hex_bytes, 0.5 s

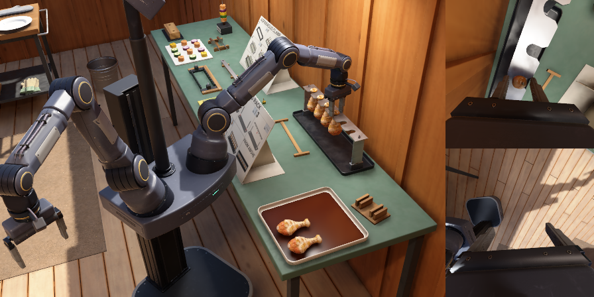R -518 850 782, 0 100 0, -68 0 -73, 110. L 397 1076 1669, -2 100 -6, -83 -4 -56, 45. Base. Camera 1247, -5 59 80, 100 8 0

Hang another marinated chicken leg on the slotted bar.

8027FC7FE8008008000009B6A3D6758638006528C4800800800
